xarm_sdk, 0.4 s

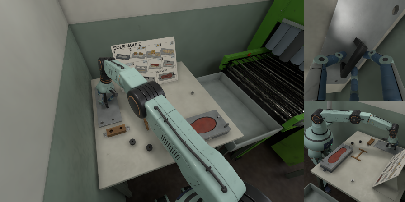R 659 290 890, 0 31 -95, 0 95 31, 46, tips 0 -31 146, 27 15 147, -27 15 147. Base. Head -19 50. Camera 46 185 1526, 61 -21 -76, -32 -95 0
arm.set_servo_cartesian([659.0, 290.3, 890.2, 161.8, 0.3, -179.9])
arm.set_gripper_position(273)
arm.move_thumb(0.0, -30.9, 146.5)
arm.move_index(26.6, 15.3, 146.8)
arm.move_middle(-26.9, 15.3, 146.6)
base.move(0.0, 0.0, 0.0)
head.move(-18.6, 49.8)

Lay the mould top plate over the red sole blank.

arm.set_servo_cartesian([659.4, 291.2, 888.2, 161.8, 0.3, -180.0])
arm.set_gripper_position(260)
arm.move_thumb(0.0, -28.4, 146.5)
arm.move_index(24.1, 13.8, 146.8)
arm.move_middle(-24.9, 14.3, 146.6)
base.move(-0.1, -0.1, 0.0)
